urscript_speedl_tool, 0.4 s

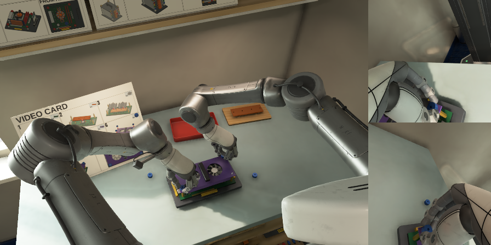R 117 829 641, 0 100 0, 93 0 -36, 8, tips 17 40 133, 26 63 135, 7 64 134, -11 44 65. L -33 830 509, 0 100 0, -93 0 37, 8, tips 17 -39 133, 25 -64 135, 7 -63 134, -11 -43 66. Base. Camera 1734, -2 72 70, 100 3 0

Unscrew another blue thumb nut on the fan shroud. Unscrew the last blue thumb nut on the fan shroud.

speedl(in_tool([-0.005, -0.002, 0.000, 0.00, -0.01, -2.23]), a=5) # right
rq_move(255) # right
set_thumb([0.000, 0.006, -0.002]) # right
set_index([0.000, -0.003, -0.002]) # right
set_middle([-0.001, -0.005, -0.002]) # right
set_ring([0.000, 0.003, -0.009]) # right
speedl(in_tool([0.005, -0.002, 0.000, -0.01, -0.01, -2.24]), a=5) # left
rq_move(255) # left
set_thumb([0.000, -0.010, -0.005]) # left
set_index([0.000, 0.005, -0.003]) # left
set_middle([-0.002, 0.007, -0.005]) # left
set_ring([0.000, -0.003, -0.009]) # left
set_base([0.000, 0.000, -0.002])
